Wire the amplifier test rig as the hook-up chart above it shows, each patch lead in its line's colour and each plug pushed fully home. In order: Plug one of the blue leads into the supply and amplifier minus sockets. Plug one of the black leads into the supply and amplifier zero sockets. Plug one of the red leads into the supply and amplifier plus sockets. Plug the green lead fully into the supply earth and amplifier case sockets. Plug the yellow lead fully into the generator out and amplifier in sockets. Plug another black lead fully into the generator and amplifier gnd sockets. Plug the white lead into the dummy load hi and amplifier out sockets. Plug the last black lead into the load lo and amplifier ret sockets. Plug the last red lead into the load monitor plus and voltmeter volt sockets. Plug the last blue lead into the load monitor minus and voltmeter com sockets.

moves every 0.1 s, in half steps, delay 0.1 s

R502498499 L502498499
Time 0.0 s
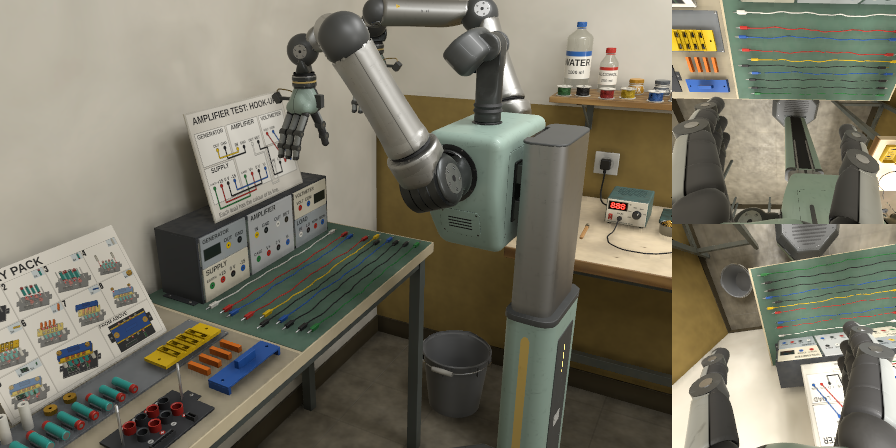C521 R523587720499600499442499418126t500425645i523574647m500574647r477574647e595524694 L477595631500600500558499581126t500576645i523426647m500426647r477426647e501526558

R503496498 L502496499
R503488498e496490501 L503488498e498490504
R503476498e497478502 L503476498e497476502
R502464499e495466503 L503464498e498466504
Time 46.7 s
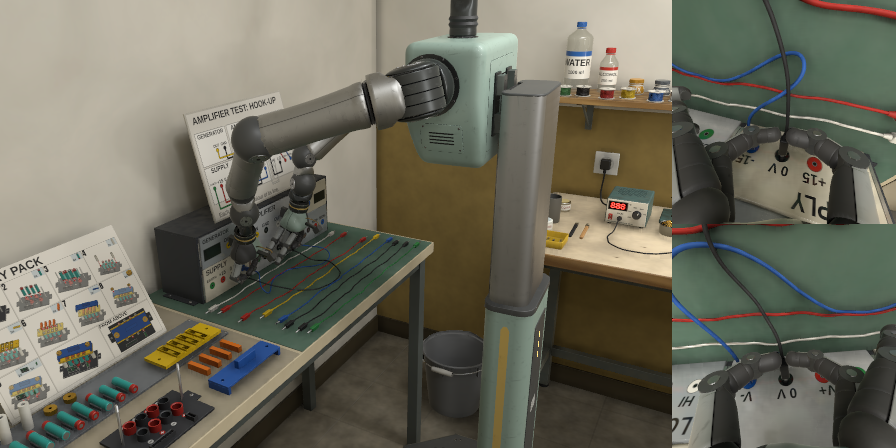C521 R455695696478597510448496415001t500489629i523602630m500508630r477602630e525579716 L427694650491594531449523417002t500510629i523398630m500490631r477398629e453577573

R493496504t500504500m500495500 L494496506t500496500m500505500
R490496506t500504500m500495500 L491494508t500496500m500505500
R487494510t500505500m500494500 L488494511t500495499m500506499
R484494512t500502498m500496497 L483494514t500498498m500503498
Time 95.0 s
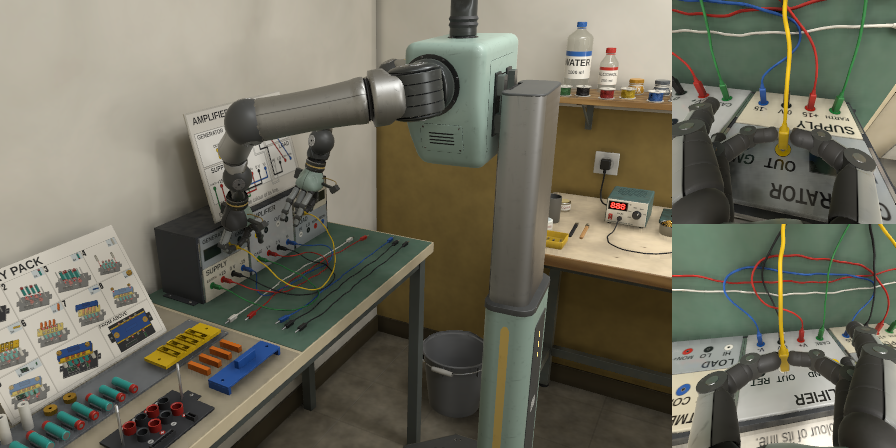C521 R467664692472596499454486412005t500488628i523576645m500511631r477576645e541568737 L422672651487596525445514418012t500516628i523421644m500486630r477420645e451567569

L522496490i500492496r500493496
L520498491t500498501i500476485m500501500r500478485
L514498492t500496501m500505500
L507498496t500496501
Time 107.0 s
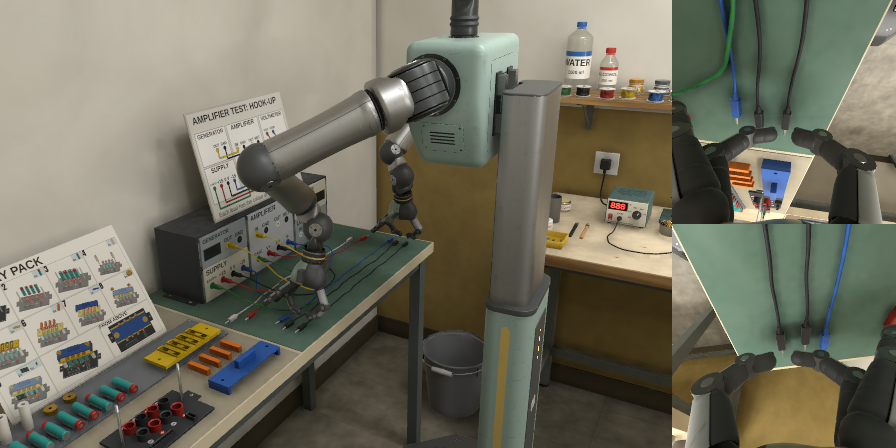C521 R547697723506597525415492553015t500483628i523602629m500515630r477603629e579581751 L470697596481597484585508448014t500517629i523398629m500485630r477397629e458587551

hold
hold
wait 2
R500498496
hold
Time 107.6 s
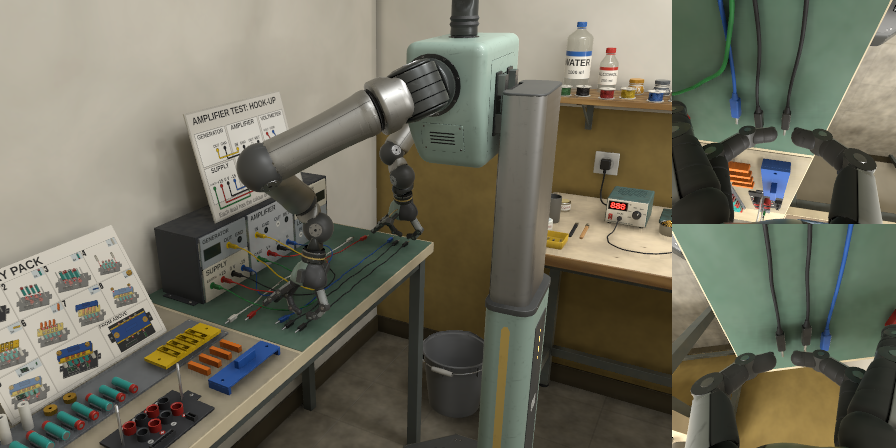C521 R547697723506597525415491553015t500483628i523602629m500515630r477603629e578581751 L470697596481597484585508448014t500517629i523398629m500485630r477397629e458587551

hold
hold
R501510497502500503500 L501510497
R501522497506502506500 L499522498
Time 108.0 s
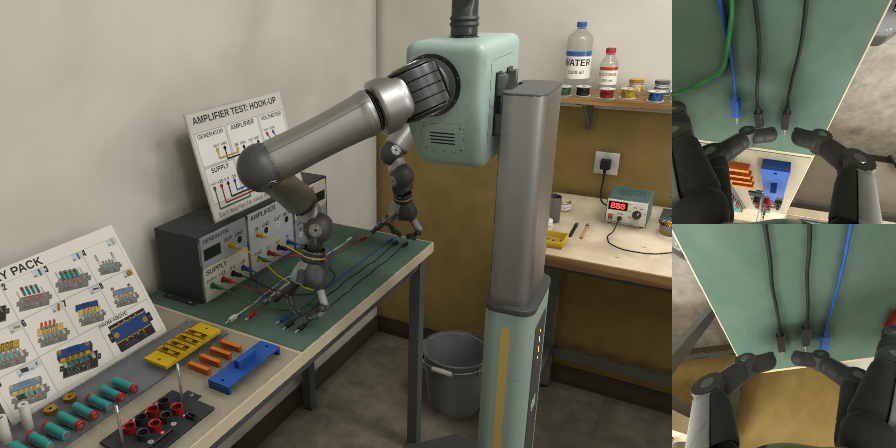C521 R547698722505597525416490553015t500483628i523602629m500515630r477603629e578581751 L470698596481597484585508448014t500517629i523398629m500485630r477397629e458587551

R501528497506502506500 L501528497
R501528497503500505500 L501530497501500502500
R502524499 L501524497
R501516497 L501514497
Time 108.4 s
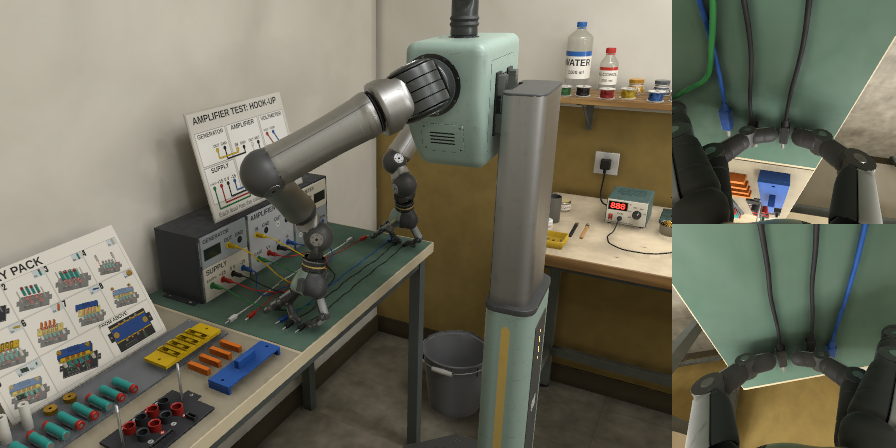C521 R547704722502596528416486553014t500483628i523602629m500514629r477603629e578585750 L470704595480597484585509448013t500517629i523398629m500486629r477397629e459591552

R501508497 L502508499
Rt500501501m500501502 Lt500498500m500500502
Rt500504501m500498502 Lt500495500m500503502
Rm500498502
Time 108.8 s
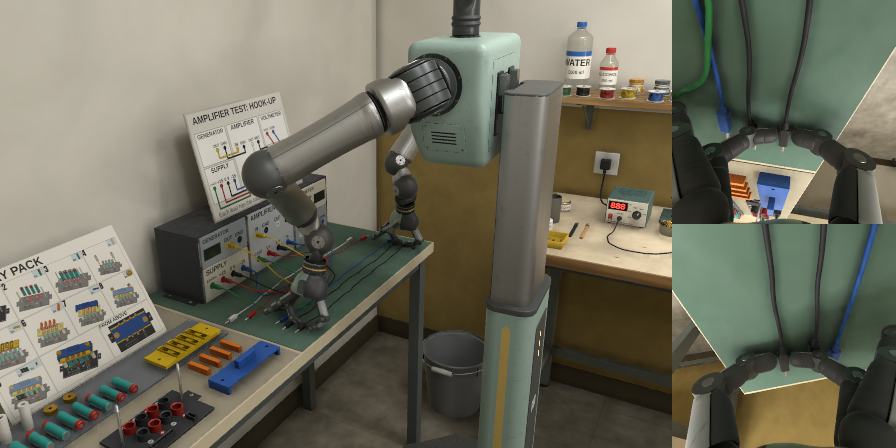C521 R547704722501596528416486553010t500485628i523602629m500512629r477603629e578585750 L470704595479597485585510448009t500515629i523398629m500488629r477397629e460591552

Rt500504501m500497502 Lt500495500m500503502
Rt500499500m500501501 Lt500500499m500499501
Rt500501499i500498502m500498499r500497503 Lt500499498i500502502m500502499r500502502
Rt500502498i500494505m500495497r500494505 Lt500497497i500506505m500505497r500506505
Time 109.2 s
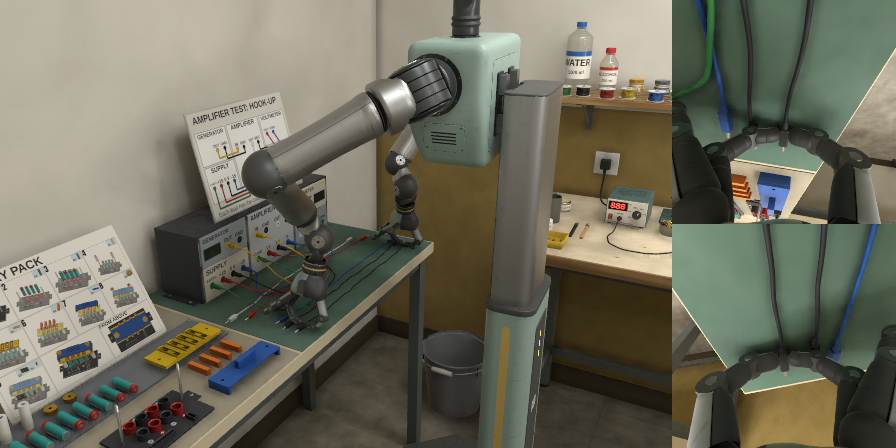C521 R547705722501596528416486553008t500486628i523602630m500511629r477602630e578586750 L470704595479597485585510448008t500514629i523398630m500488629r477398630e460591552

Rt500503498 Lt500496497m500506497
Rt500504498i500494505m500495498r500494505 Li500506505m500506499r500506505
Ri500494505m500495499r500494505 Li500506505m500505499r500506505
Ri500493505r500493505 Li500506505r500506505
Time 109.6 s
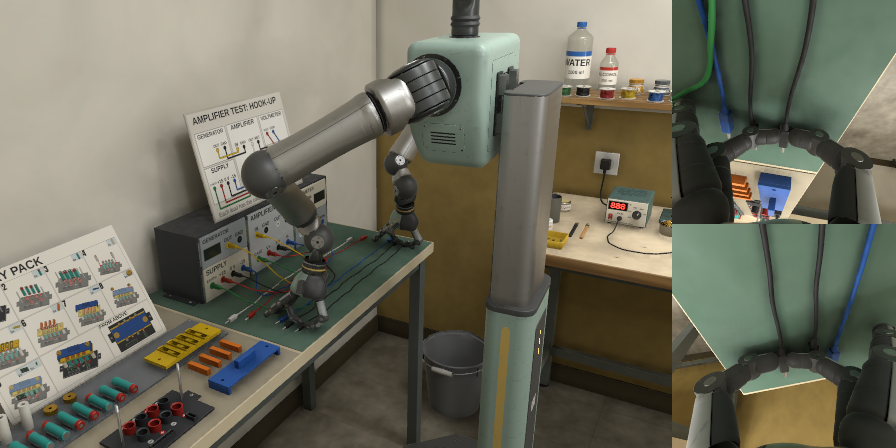C521 R547705722501596528416485553007t500486628i523596635m500510628r477596635e578586750 L470704595479597485585510448006t500513628i523404635m500489628r477404635e460591552

Li500507505r500507505
Ri500495503r500495504
Rt500505498i500495503m500494499r500494504 L503504498t500495498i500503502m500507498
R498486501499498498500t500510494m500486493r500496502 L502488499498502497500t500490494i500501501m500514493
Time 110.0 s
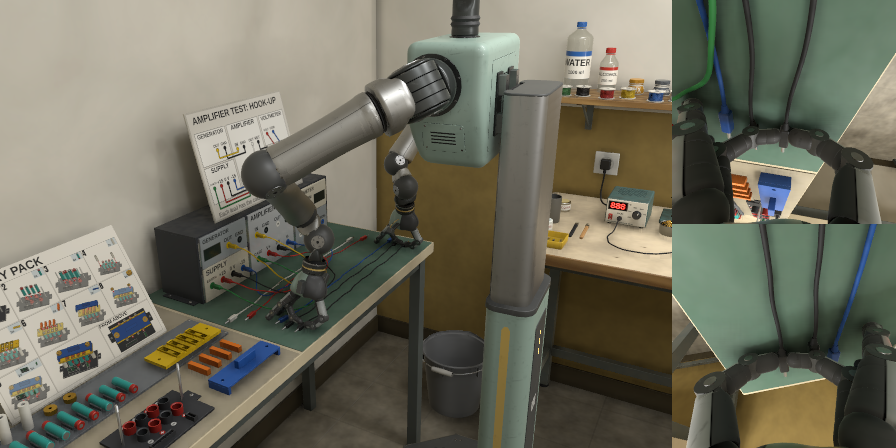C521 R547705722501596528416485553007t500486628i523589640m500510628r477589640e578586750 L470704595479597485585511448006t500513628i523408638m500489628r477411640e460591552

R491464500499496498500t500516490i500496502m500477485r500499500 L499466503498506497500t500484490i500502501m500523485r500501500
R473436497500478500500t500515491i500496502m500479486r500499501e490466510 L491434517497524499500t500483488i500502501m500524483r500502501e483460507
R458416487500454500500t500513493i500494503m500482490r500494503e484454512 L485410527497544499500t500485491i500503502m500520487r500504502e477442508
R436414476500440500500t500509495i500493503m500487493e471456505 L478404547497560499500t500489493i500506504m500516491r500507504
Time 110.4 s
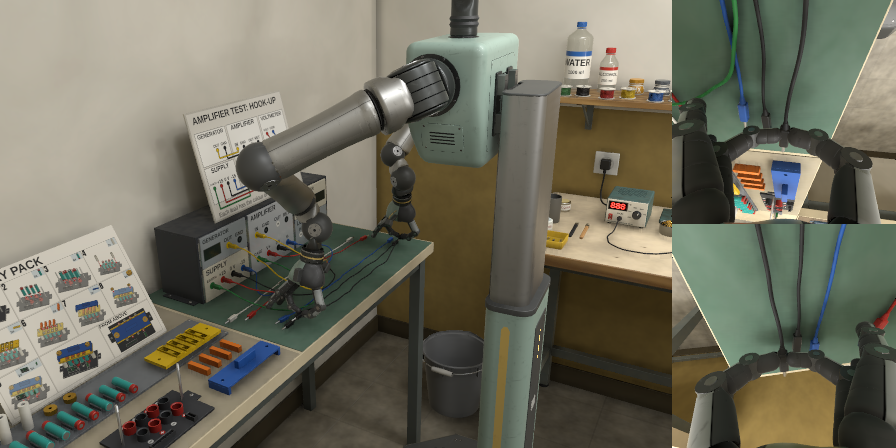C521 R539690720495596527406486531006t500487628i523583643m500510629r477584643e578579752 L467689600477597488570508430005t500513629i523411640m500489629r477414641e456583552

R420422465502434499500t500510494m500485491r500498501e454464501 L470410565497566499500t500490494m500515492
R406430456502432499500t500512492i500496502m500482488r500498500e440466495 L464422582497566499500t500488492i500502501m500518489
R400438453500432500500t500514491m500479486r500498501e440466491 L461434593497566499500t500486491i500499499m500520487
R402442452499434498500t500516489m500477483r500498501e443468489 L459442599496568500500t500484489m500523484
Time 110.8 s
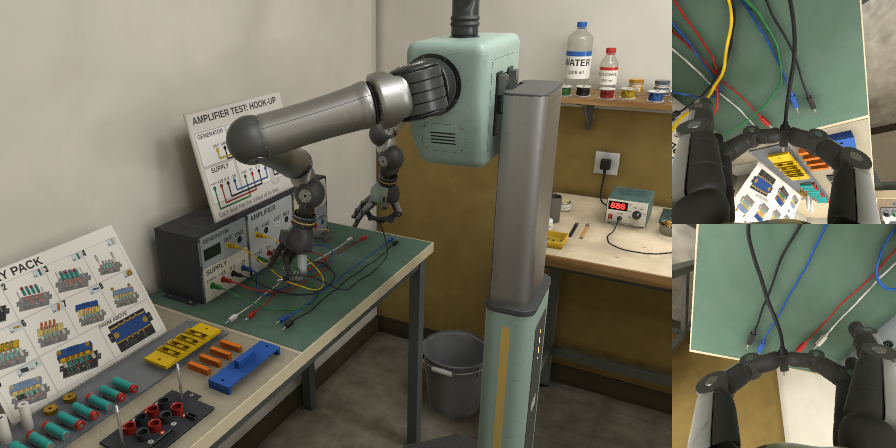C521 R521677712483596523402486487006t500487629i523578645m500510629r477580644e567571751 L460674616474597498533507406005t500513629i523415642m500490629r477419644e452572558

R403440451500432500500t500517488m500475481r500497501e446464487 L460444601497568499500t500483488i500501500m500525482
R404440453500432500500t500518487m500474480r500498500 L460446601497566499500t500482487i500503501m500526480
R403442454500432500500 L456450601498568501500i500504502
R399452463498434501500 L448472596500566500500i500504502
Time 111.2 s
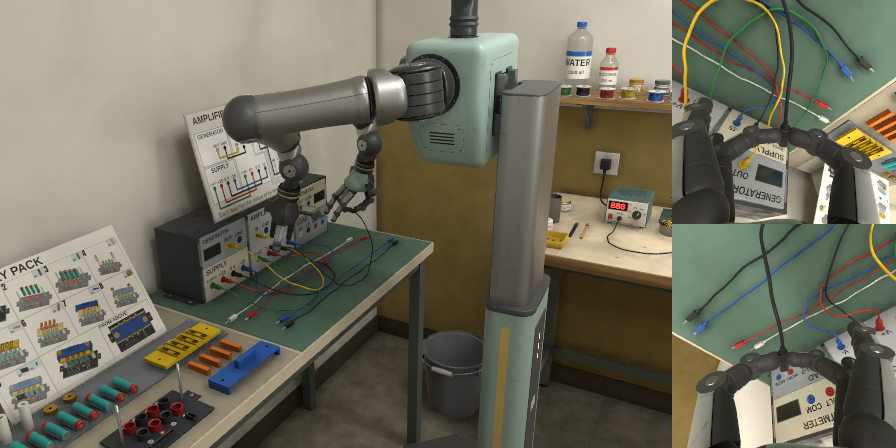C521 R499664701475596512421486440006t500487629i523577646m500511629r477577645e555563748 L450662639476597508482504402005t500513629i523417643m500489629r477419644e451563568

R395468477498436501500 L440496589499564498500i500505502
R407490498500448500500e465486483 L442520567497554499500e504500544
R422508512500460500500e471494484 L447534548500542500500e505506536
R446516519500476500500t500517487r500500501 L461536529501524502500e506518531
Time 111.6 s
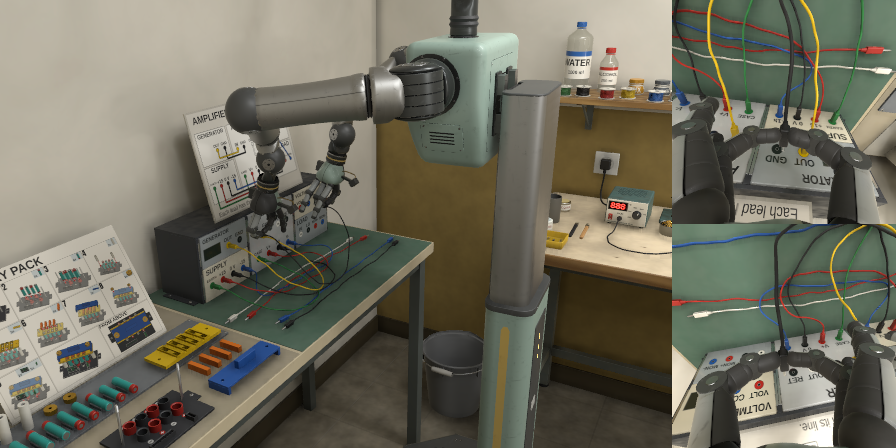C521 R477662700472596500452486413005t500487629i523577646m500511629r477578645e548560744 L436667656483597516443504418005t500513629i523422645m500489629r477419644e451563577

R467514519t500515489m500476483r500499501 L475528516
R485508511t500514491i500499500m500479486 L490516506i500501500m500525481
Rt500510493i500498501m500484490r500497501 Lt500486490i500503501m500521486r500502501
R502500499t500508495m500487493 L502498499t500489493i500505502m500516490r500503501
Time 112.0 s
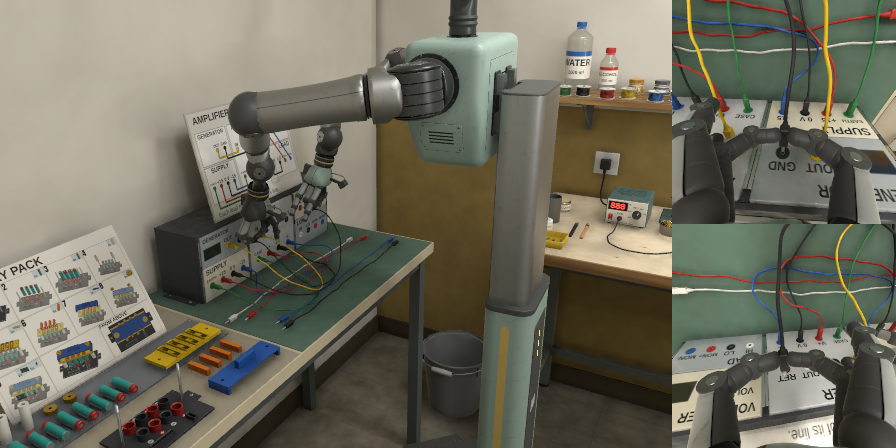C521 R473663702472596499454486412006t500487629i523576646m500510630r477577646e546561743 L433670657482597517442504419005t500513629i523423645m500489629r477419644e452565579

Rr500499500 L502498499t500492495i500503502m500513493
Ri500501499r500501500 Li500500501
L498500501i500498499r500501500
L493500504500502500500
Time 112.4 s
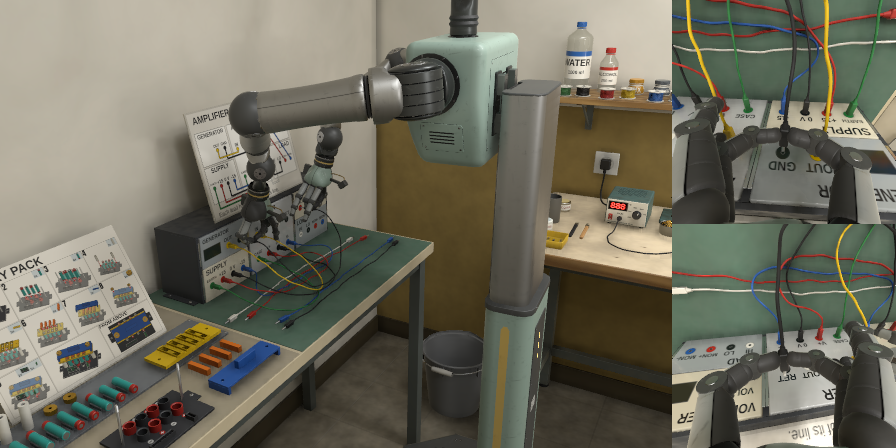C521 R473663702472596499454486412006t500487629i523576646m500510630r477577646e546561743 L433670658482597517442504419005t500513629i523424646m500490629r477423645e452566580

R503498498 L491502505
L491506505
L492506507
L491506508
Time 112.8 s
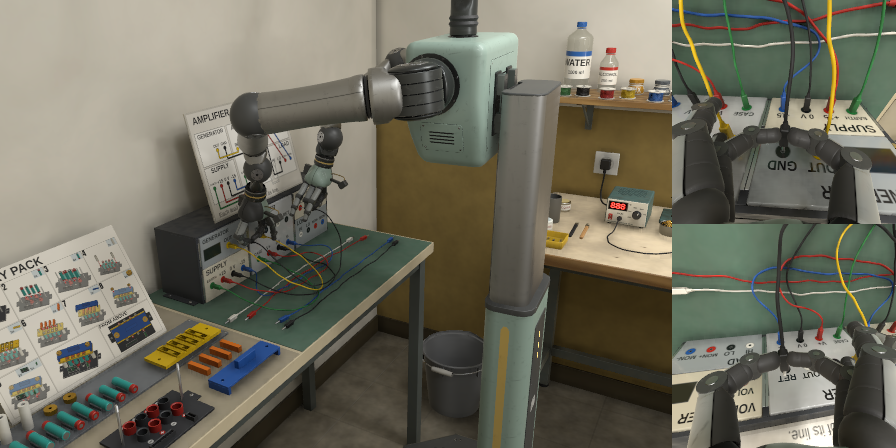C521 R473663702472596499454486412006t500487629i523577645m500510630r477577646e546561743 L431671659482597517441504419005t500513629i523424645m500490629r477423645e452567582

L491502505t500490494i500499500
L491498505t500489493m500516491
L490496506t500487492i500499500m500519489
L490496506t500485490m500521486
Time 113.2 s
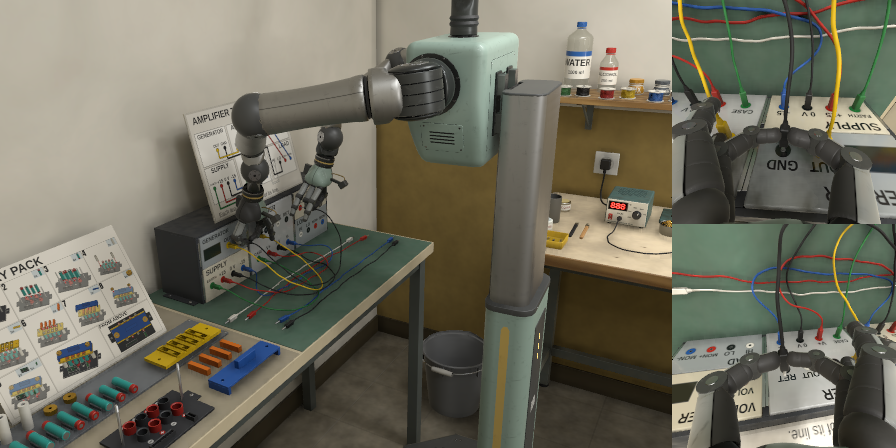C521 R473663702472596500454486412006t500487629i523577645m500510630r477577646e546561743 L429671660483597517441504419005t500513629i523422645m500490629r477422645e453567583

Lt500483488m500524483
L491498505t500481487m500526481
Lt500481486m500527479
hold
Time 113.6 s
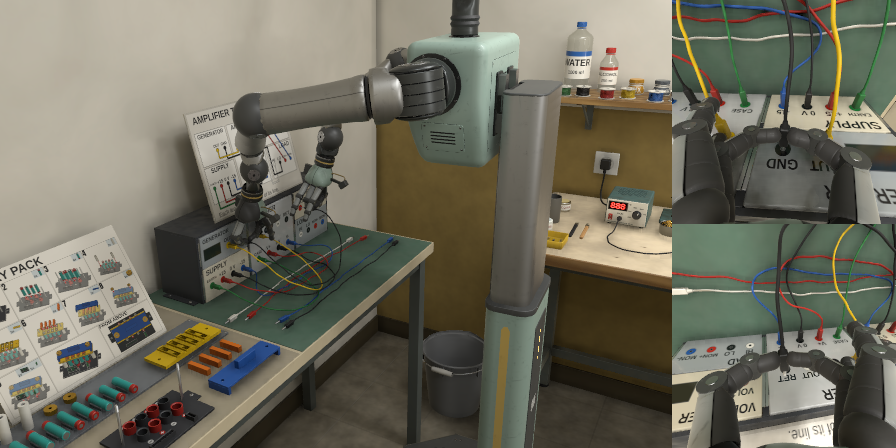C521 R473663702472596500454486412006t500487629i523577645m500510630r477577646e546561743 L428671660483597517441504419005t500512629i523422645m500489630r477422645e453567583

Lt500481486
Lt500483488i500498499m500525482r500498499
L497498502t500490493i500489494m500515491r500495498
Lt500500499i500482489m500502499r500486492
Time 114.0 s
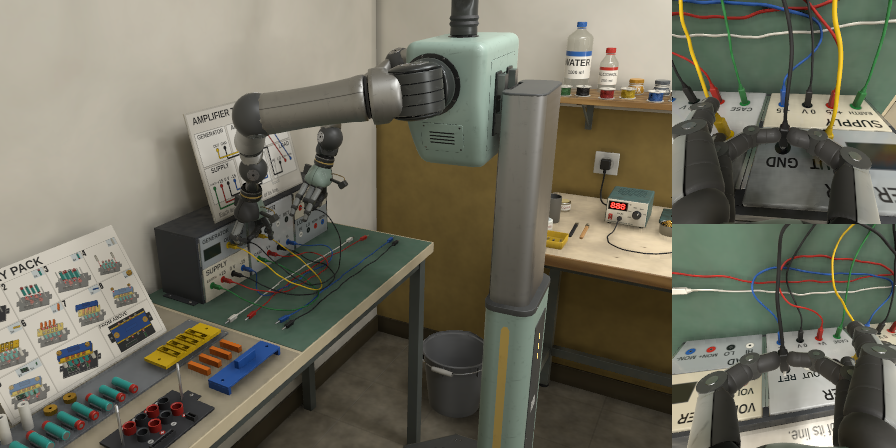C521 R473663702472596500454486412006t500487629i523577645m500510630r477577646e546561743 L428671661483597517441504419005t500512629i523420644m500489630r477421644e453567583

Lt500504500i500482488m500496501r500484491
L498498501i500484489r500487491
L500498500t500504500i500490492m500496501r500487491
L502498496i500494496r500491492
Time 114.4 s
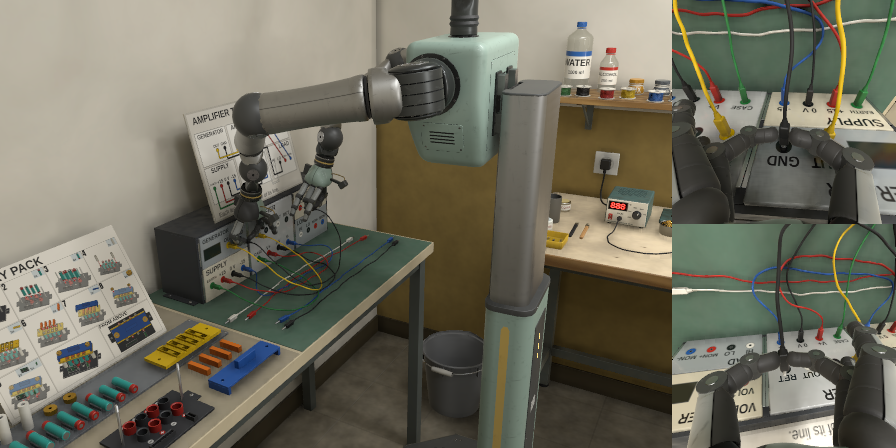C521 R473664702472596499454486412006t500487629i523577645m500510630r477577646e546561743 L428671661482597517441504419011t500515628i523401632m500486630r477404635e453567584

L504498495m500499500
L508498491500496500500t500503501m500501500
L517496486500488500500m500501500r500498499
L523498484500486500500
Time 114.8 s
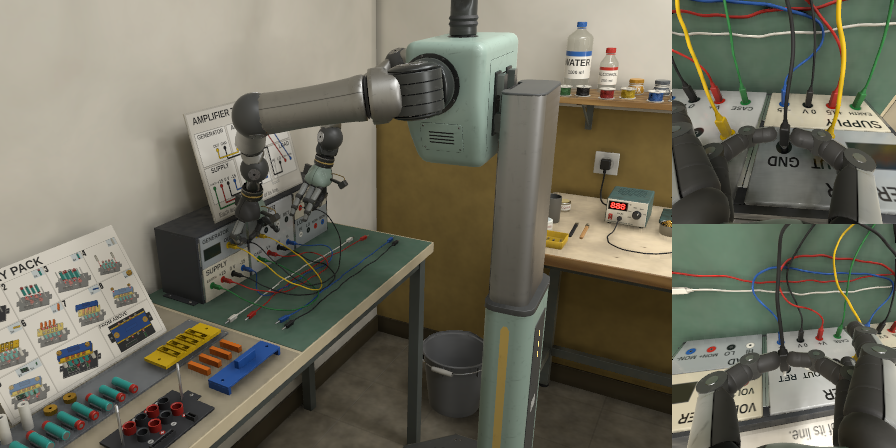C521 R473663702472596499454486412006t500487629i523577645m500510630r477577646e546561743 L430671660481597516446503416014t500517629i523398629m500486631r477397628e452567583

L524500486t500501501
L519498489t500496500m500503500
L510498494t500494500m500505500
Lm500505500
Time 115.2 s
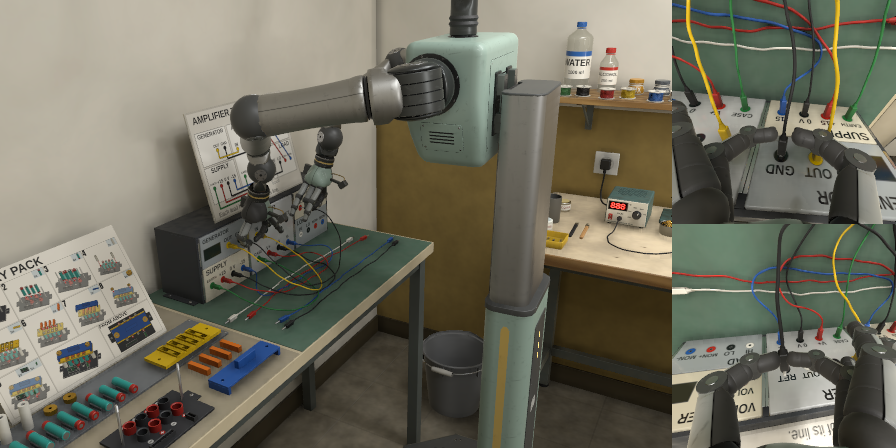C521 R473663702472596500454486412006t500487629i523577645m500510630r477577646e546561743 L433671658481597516448503415010t500515629i523398629m500488631r477397629e452567581

Lt500495500m500505500
L501498502t500496500m500505500
L499498503t500496500m500505500
L495498503t500496500m500504500
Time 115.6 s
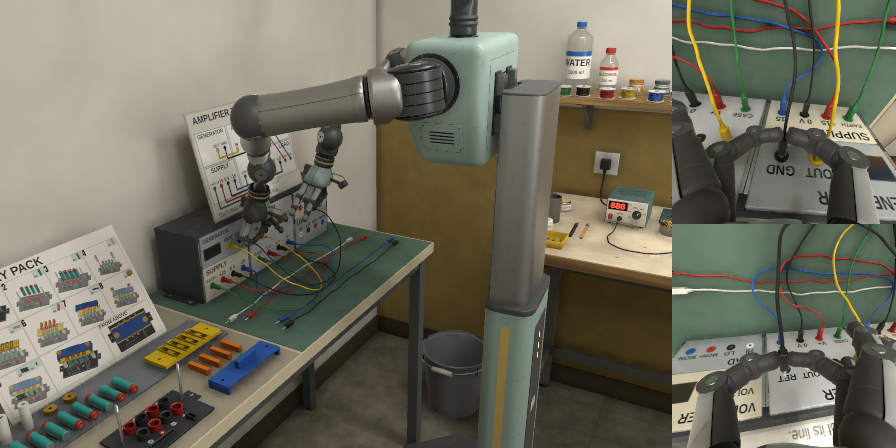C521 R473663702472596499454486412006t500487629i523577645m500510630r477577646e546561743 L433671658481597516448503415000t500510629i523398629m500493631r477397629e452568581

L490496506t500496500
L489494509t500499499m500503499
L484492512t500496497i500502502m500507496r500502502
L480492514t500494495i500506505m500512493r500506505
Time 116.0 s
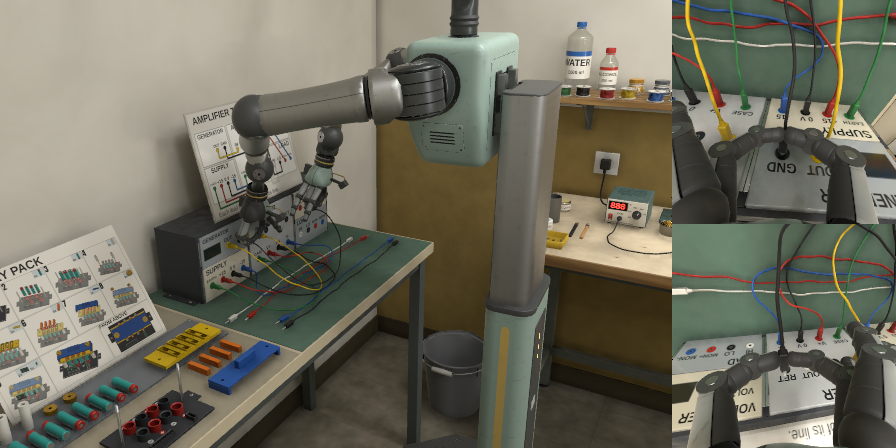C521 R474663702472596500454486412006t500487629i523577645m500510630r477577646e546561743 L431671659482597515447503415000t500509630i523398630m500494631r477397629e453568583

L477492516t500493495m500512492r500508506
L475492516i500507505r500507506
L478494515i500506505m500512493r500506505
Li500507505r500507505
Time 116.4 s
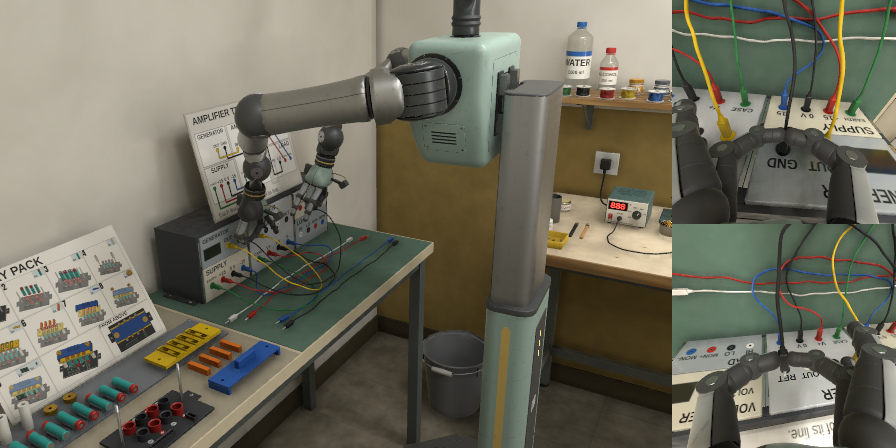C521 R474663702472596500454486412006t500487629i523577645m500510630r477577646e546561743 L430671660482597515447503415000t500509629i523405636m500495631r477405636e453568584

Li500507504
Li500505503
L490488506501496502500t500494496i500499499m500510494r500499500
L503478498501492502500t500499498i500488492m500502497r500493495e496482493
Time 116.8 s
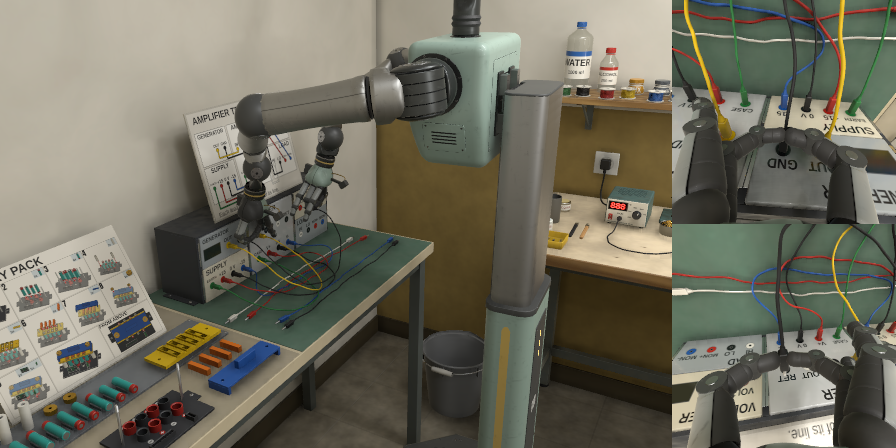C521 R473663702472596500454486412006t500487629i523577645m500510630r477577646e546561743 L430670660482597515449503414000t500509629i523415643m500495631r477410639e453568584

R495500496 L522468478504482502500t500505499i500489492m500493499r500489492
R492496486 L547460453503462501500t500508500i500483487m500489500r500488490
R488494475 L552464425503446501500i500488490r500492493
R483496466 L533474403501440502500
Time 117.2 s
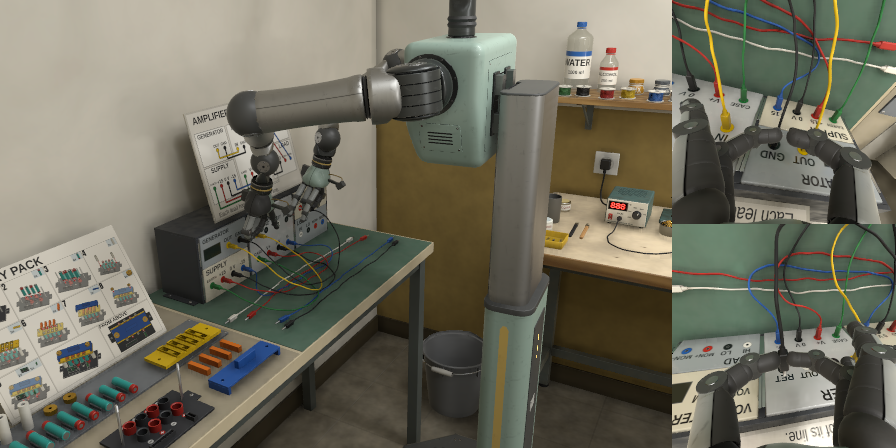C521 R471664700472596499454486412006t500487629i523577645m500510630r477577646e544561741 L437664652477597511472505404009t500514629i523402633m500487630r477400632e451565575

R474498462 L507492395502438499500e496500440
R464500456 L484508394502436499500r500497498e499504436
R458500455 L467518397500438500500e503510443
R460500454500498500500 L464526399500436500500r500496496e505516444
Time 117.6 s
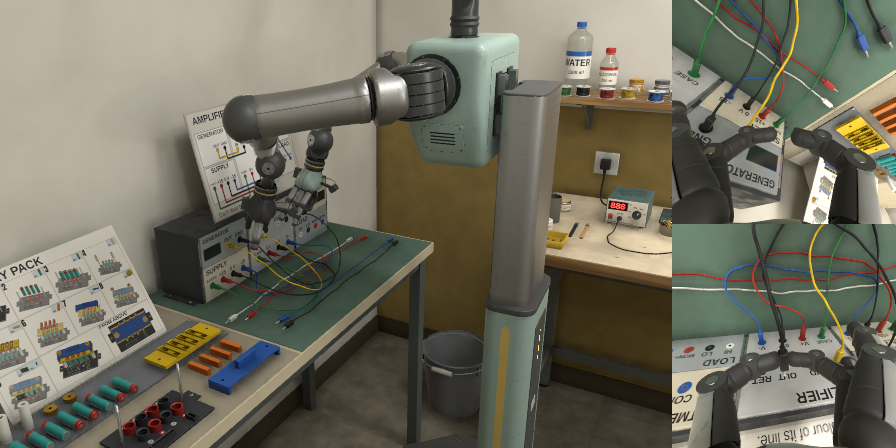C521 R464664691472596499454486412006t500487629i523577645m500510630r477577646e535563734 L435664628474597501519506402014t500517629i523398629m500485630r477400631e451566561

R462502457 L465536405503436501500r500498498e507520452
R462508462 L467554417503436501500e508528470
R465516471 L473572440501438502500
R470526487 L478586464501440502500
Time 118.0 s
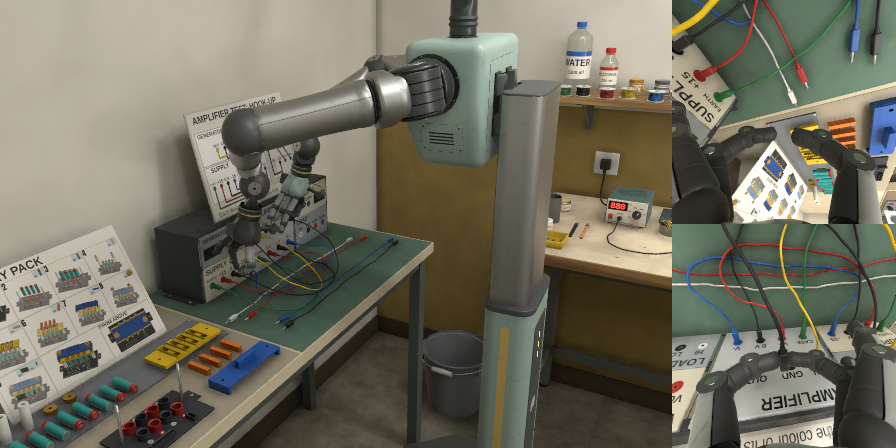C521 R454667682473596499454486412006t500487629i523577645m500510630r477577646e527565725 L427679609477597489567508426014t500517629i523397629m500485630r477398629e453572554

R477530504 L483586487501448502500
R483528510 L487576498501456502500
R491522508 L492558502501472502500
R495516507 L497542499501488502500
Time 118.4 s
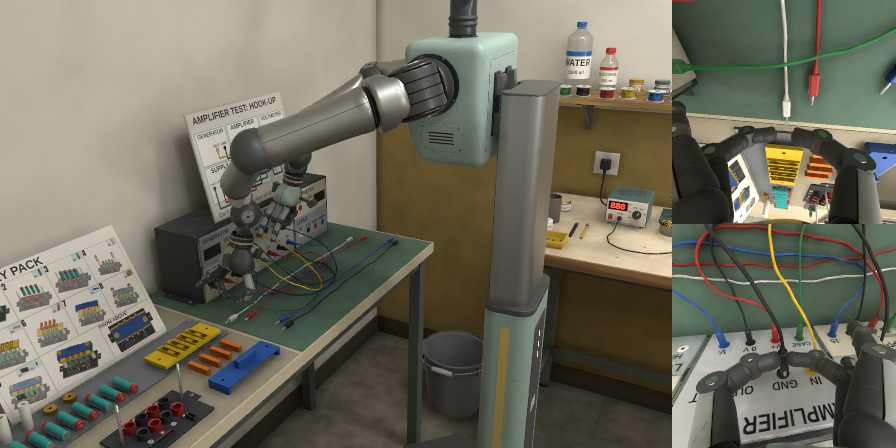C521 R450673683473596499454486412006t500487629i523577645m500510630r477577646e525569721 L423695608481597484585508448014t500517629i523397629m500485630r477398629e455583561

R499510503 L500524500
L502508499
hold
hold
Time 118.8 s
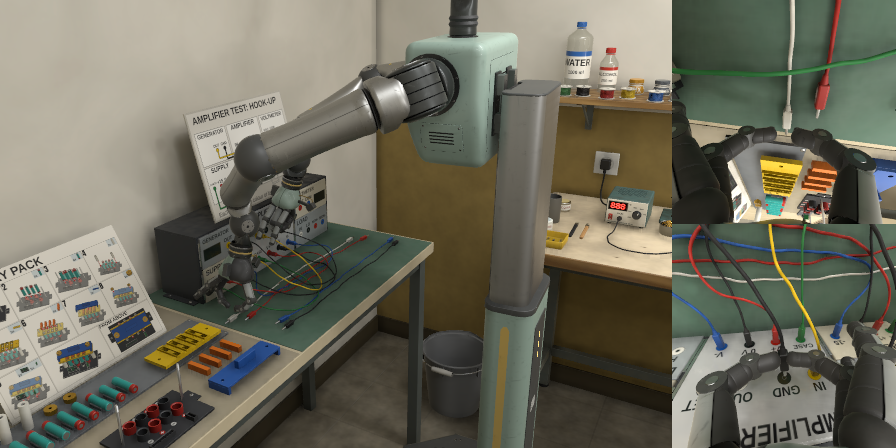C521 R450674684472596499455486412006t500487629i523577645m500510630r477577646e525570721 L423697608480597484585509448014t500517629i523397629m500485630r477398629e456585562

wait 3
R504498502
L503496501
R504498502
hold
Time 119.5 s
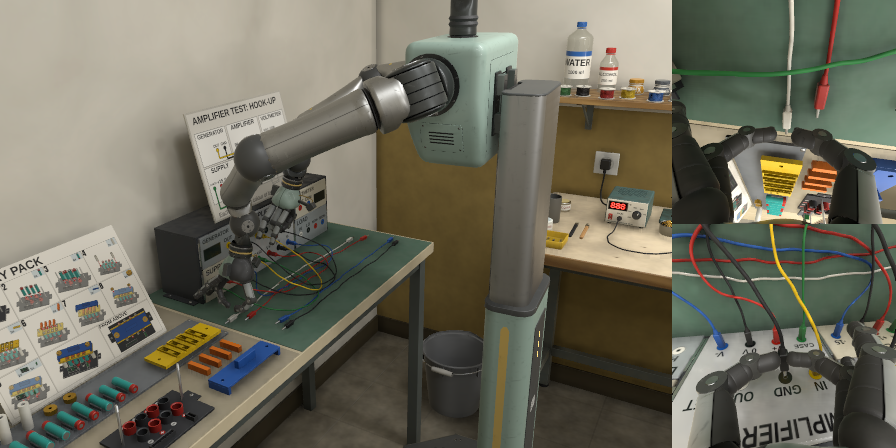C521 R450674684472596499454486412006t500487629i523577645m500510630r477577646e525570721 L423697608480597484585509448014t500517629i523397629m500485630r477398629e456585562

hold
R498498501
R495500503500502500500
R493502504
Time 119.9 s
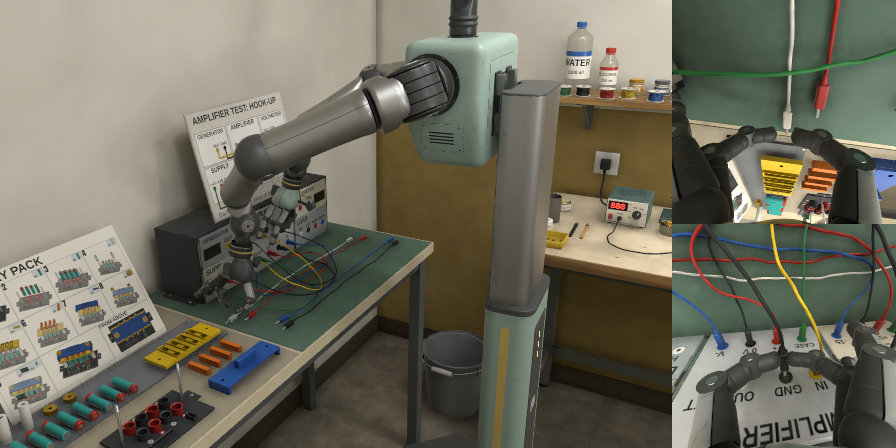C521 R449674684472596499454486412006t500487629i523577645m500510630r477577646e525570721 L423697608480597484585509448014t500517629i523397629m500485630r477398629e456585562

R493502504
R491504505
R492504507
R492500507
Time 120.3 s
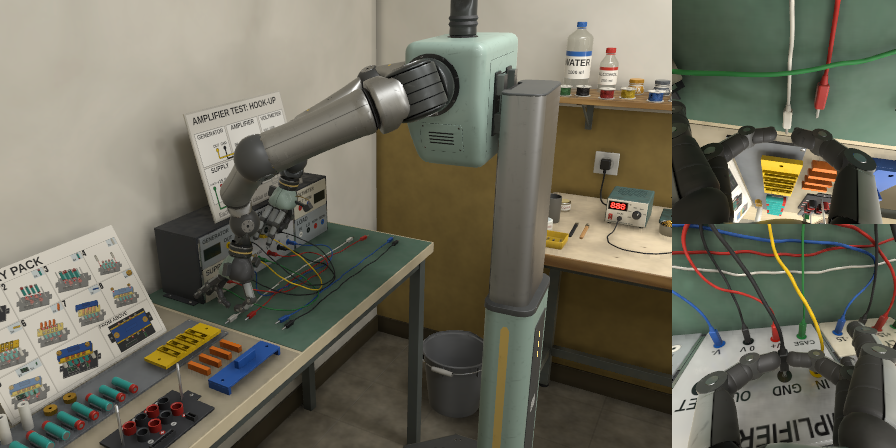C521 R447675685473596499454486412006t500487629i523577645m500510630r477577646e524571719 L423697608480597484585509448014t500517629i523397629m500485630r477398629e456585562

R494496506
R494496506
R492496507499500503500t500510493i500501500m500484490r500501499
Rt500512492m500482488
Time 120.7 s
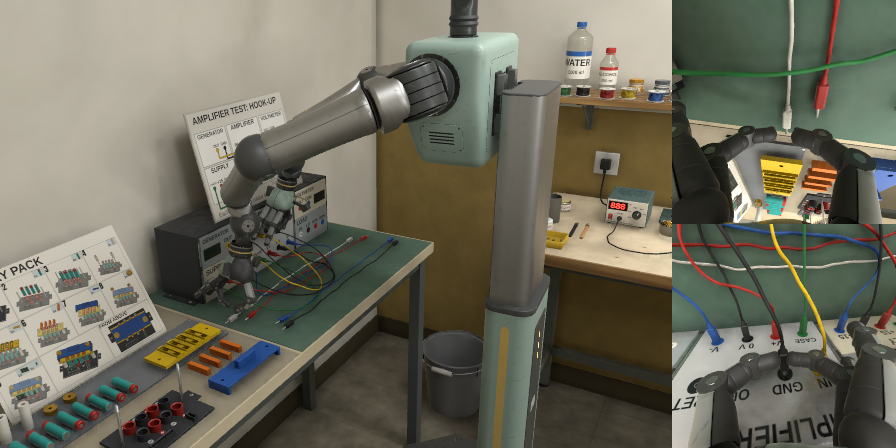C521 R445675686473596499454486412006t500487629i523577645m500510630r477577646e524571718 L423697608480597484585509448014t500517629i523397629m500485630r477398629e456585562

R494498506t500514491m500479486
Rt500515489m500477483
Rt500517488m500474481
Rt500518487m500473479
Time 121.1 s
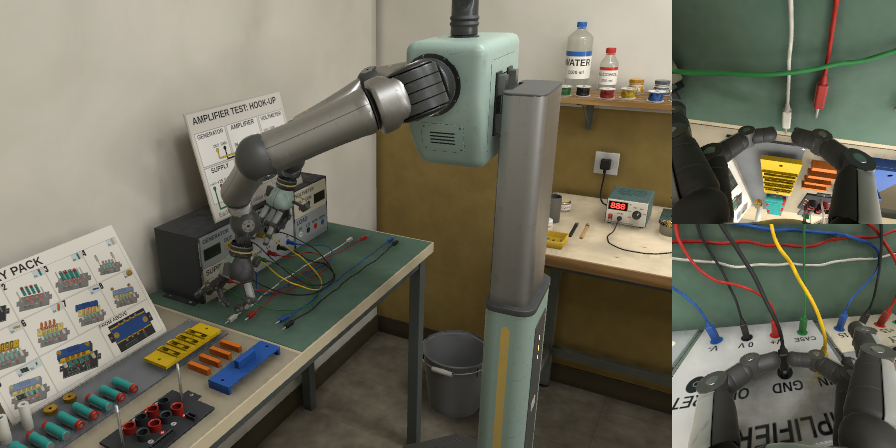C521 R445675686472596499454486412006t500487629i523578645m500510629r477578645e524571718 L423697608480597484585509448014t500517629i523397629m500485630r477398629e456585562

hold
R500496504500498500500
R498496505
R498498504
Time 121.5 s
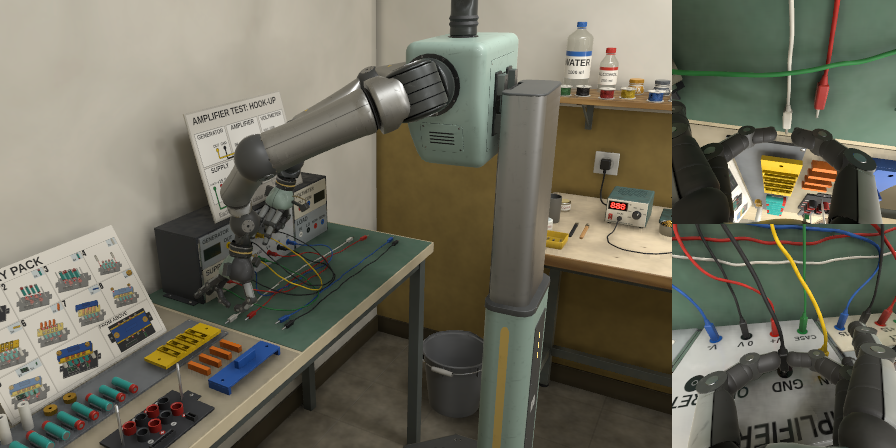C521 R445675687472596499455486412005t500487629i523578645m500510630r477578645e524571718 L423697608480597484585509448014t500517629i523397629m500485630r477398629e456585562

hold
hold
Rt500516488m500475481
Rt500508495m500487493
Rt500499500m500499500
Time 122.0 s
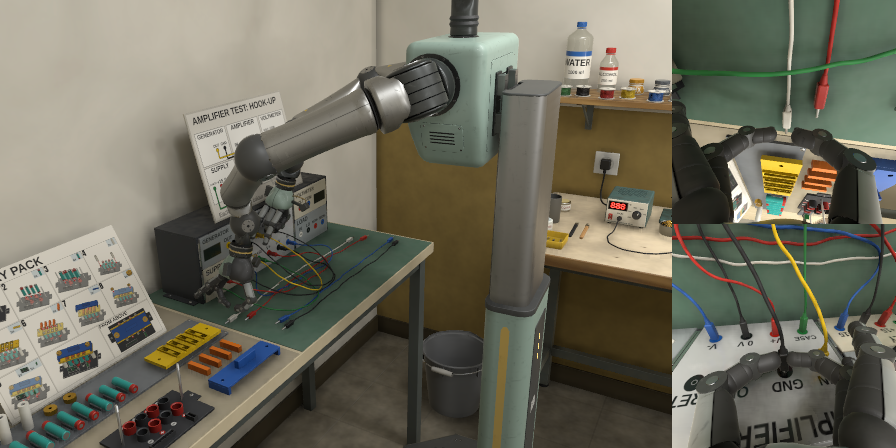C521 R445675687472596499455486412006t500487629i523578645m500510630r477578645e523571718 L423697608480597484585509448014t500517629i523397629m500485630r477398629e456585562

Rm500500501
R500498504t500499500m500501500
R502498503t500499500
Rt500498500m500501499
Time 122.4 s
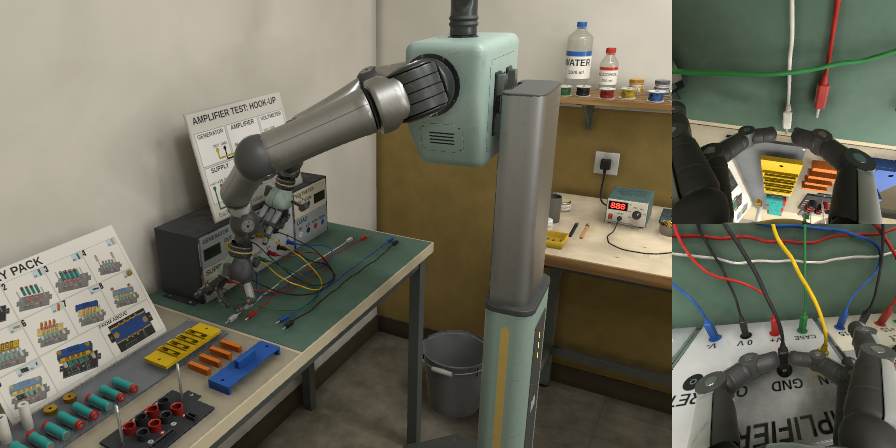C521 R444675687472596499455486412009t500486629i523578645m500512630r477578645e524571718 L423697608480597484585509448014t500517629i523397629m500485630r477398629e456585562

R506496499m500501499e495494496
R514496492500508500500t500498500
R519496485500514500500t500499500
R521498484500510500500i500506497r500506497
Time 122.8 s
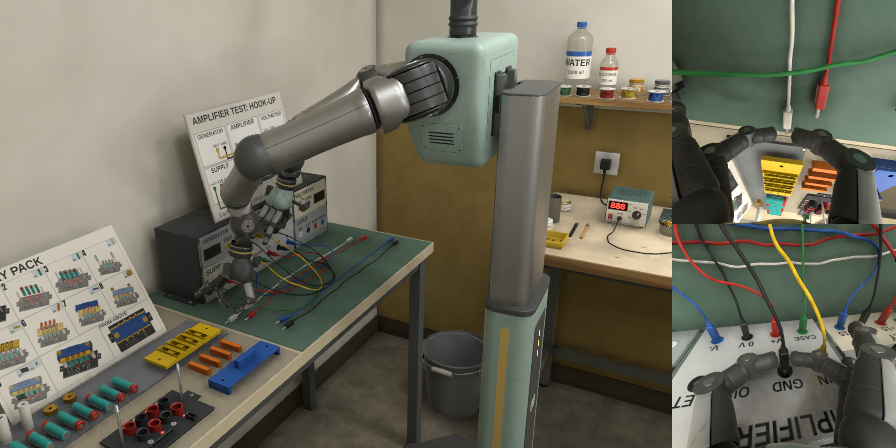C521 R446675685472596500450486415011t500484629i523578645m500513630r477578645e523571719 L423697608480597484585509448014t500517629i523397629m500485630r477398629e456585562

R519498485500504500500t500502500i500525484m500500501r500525484
R514498492t500505500m500496501
R508498498
R503498501t500504500m500495500
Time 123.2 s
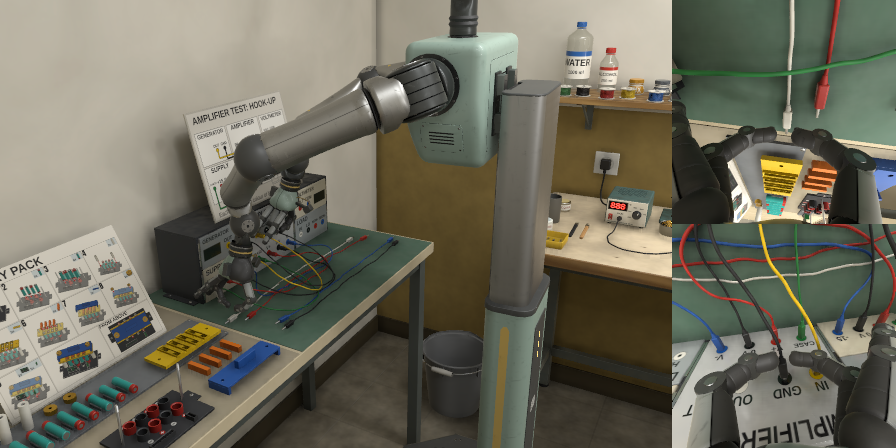C521 R449675683472596501448486416006t500487629i523601631m500511631r477601631e524571719 L423697608480597484585509448014t500517629i523397629m500485630r477398629e456585562

Rt500504500m500495500
R499498503m500495500
R498498504t500504500m500495500
R494498506t500504500m500495500
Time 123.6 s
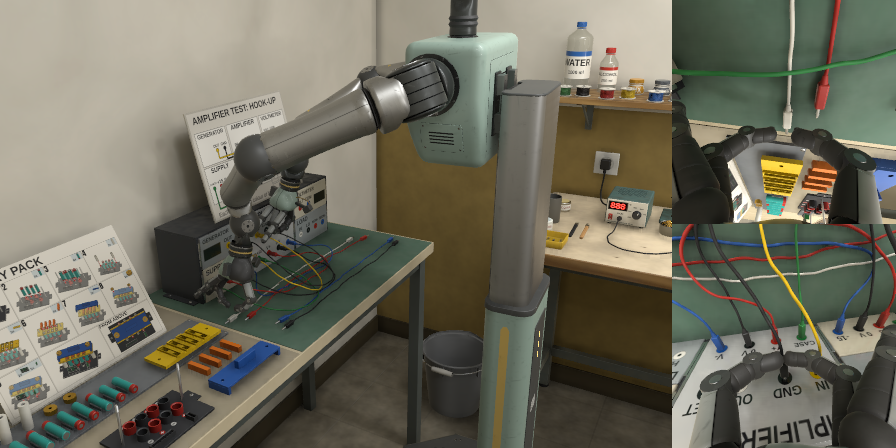C521 R448675684472596501448486415000t500491629i523603629m500506631r477602629e524571719 L423697608480597484585509448014t500517629i523397629m500485630r477398629e456585562

R491496505t500504500m500495500
R488494507t500504500m500494499
R483494510t500505500
R478494515
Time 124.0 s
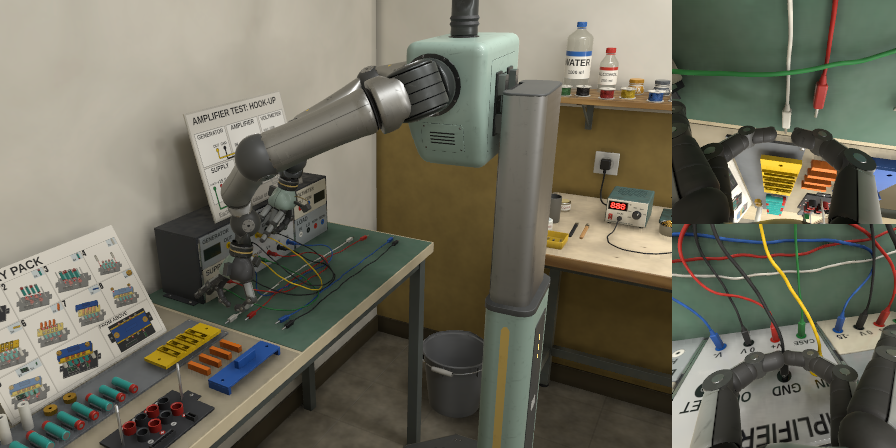C521 R447674684473596501449486415000t500492630i523603629m500505633r477602629e523571718 L424696608480597484585509448014t500517629i523397629m500485630r477398629e456585562

R475494517t500505499
R475496517t500505499
hold
Rt500505499
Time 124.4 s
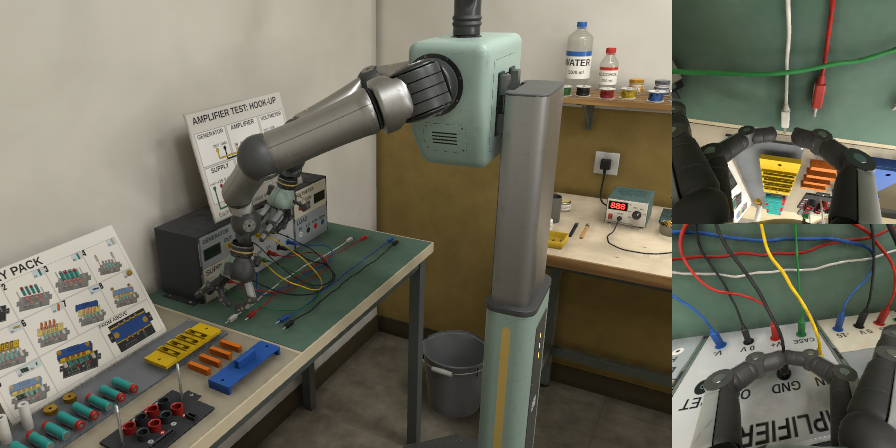C521 R446674685473596501448486415000t500493630i523603629m500506633r477602629e523571717 L424696608480597484585509448014t500517629i523397629m500485630r477398629e456585563

Rt500505499
L500500500
Rm500496497
R491496505499502503500t500498499m500501497
